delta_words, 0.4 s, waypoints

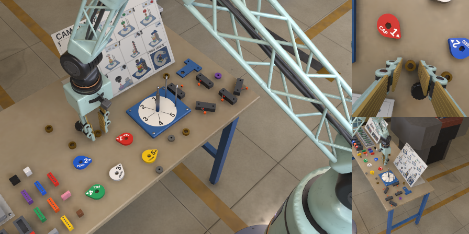R -221 1033 699, 0 100 0, -73 0 -68, 40. Camera 1860, 4 80 59, 100 -5 0

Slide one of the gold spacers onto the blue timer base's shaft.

R down 1 tipaway 0 close 26
